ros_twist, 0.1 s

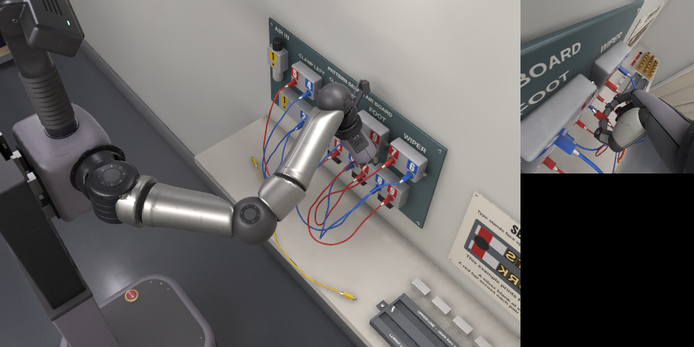R 576 -337 261, 29 34 -90, 4 -94 -34, 1, tips 15 29 90, 18 47 92, 5 38 52, -9 37 46. Base. Camera -102 -914 1269, 36 52 -77, 80 -60 -4

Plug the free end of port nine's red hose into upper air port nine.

twist: {linear: {x: 0.000, y: 0.000, z: 0.000}, angular: {x: 0.00, y: 0.00, z: 0.00}}
gripper: {position: 0.000}
thumb: {thumb_x: 0.000, thumb_y: 0.000, thumb_z: 0.000}
index: {index_x: 0.000, index_y: 0.000, index_z: 0.000}
middle: {middle_x: 0.000, middle_y: 0.000, middle_z: 0.000}
ring: {ring_x: 0.000, ring_y: 0.000, ring_z: 0.000}
cmd_vel: {linear: {x: 0.000, y: 0.000}, angular: {z: 0.00}}
